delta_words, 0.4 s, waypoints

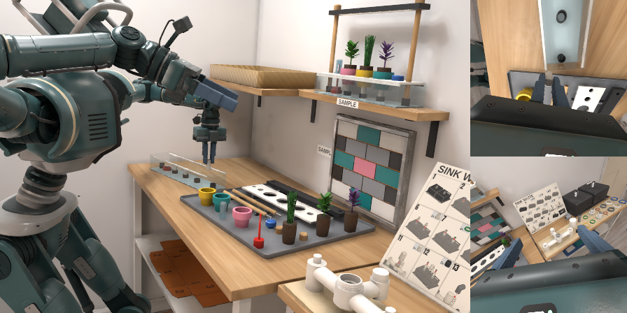R -4 93 816, 91 40 -1, -1 0 -100, 110. L -75 394 1547, 0 100 -1, 91 0 42, 15. Base. Camera 517, 1 24 97, 100 -5 0

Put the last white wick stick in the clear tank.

R right 0 L left 34 down 32 away 82 tipaway 0 close 5
